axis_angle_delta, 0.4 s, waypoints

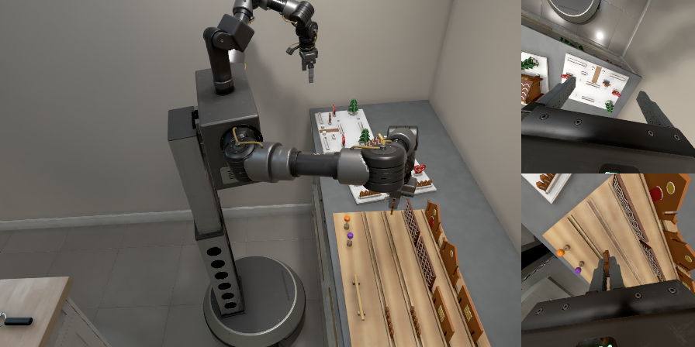R 544 -286 195, 0 0 -100, 85 -52 0, 7. L 440 454 334, 0 0 -100, 0 100 0, 110. Base. Camera 44 -1098 1189, 6 74 -67, 98 -17 -10

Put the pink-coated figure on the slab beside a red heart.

right position: 0.0 0.2 0.1; rotation: -0.96 -0.04 0.26 0.1; gripper: 0.4
left position: -0.1 0.2 0.0; rotation: -0.80 -0.60 0.01 0.1
base: 0.0 0.0 7.9
